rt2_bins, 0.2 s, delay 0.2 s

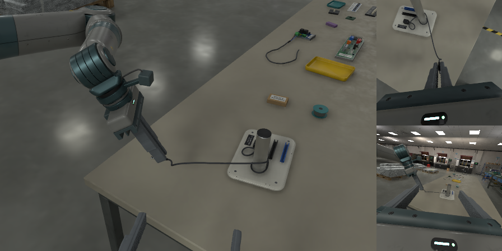R 572 -98 1035, 26 96 -7, 96 -26 -2, 128. L 525 213 910, 46 -3 -89, -6 -100 0, 8. Camera 556 -410 1465, 5 80 -60, 100 -6 0

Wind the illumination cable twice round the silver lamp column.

0 128 128 128 128 128 128 0 142 165 127 128 122 146 255
